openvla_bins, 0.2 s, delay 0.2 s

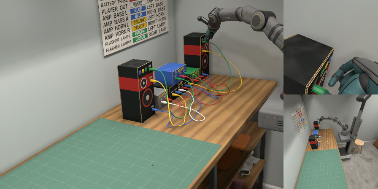R 367 -305 1944, -35 75 56, 58 -30 76, 7, tips 14 25 90, 15 51 92, 6 38 53. Base. Camera 664, -7 -93 -35

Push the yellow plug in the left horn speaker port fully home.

121 137 97 111 114 133 55 128 123 129 128 133 128 128 128 129 128 128 128
